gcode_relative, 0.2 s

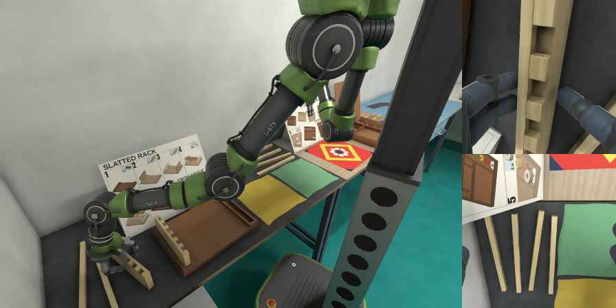R 369 -466 275, 0 0 -100, -98 18 0, 126, tips 0 -75 146, 12 74 147, -12 74 147. L 486 580 51, 1 -33 -94, -4 94 -33, 33, tips 0 25 145, 12 -24 146, -12 -25 146. Base. Camera -91 756 734, 53 -68 -51, -80 -60 -2

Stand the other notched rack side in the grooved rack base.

T2 G91 G1 X0.7 Y1.0 Z-0.8 A0.0 B0.0 C0.0 S30.4
T2 M100 (thumb) 0.0 -1.0 0.7
T2 M100 (index) 0.0 0.7 0.7
T2 M100 (middle) 0.0 -0.5 0.7
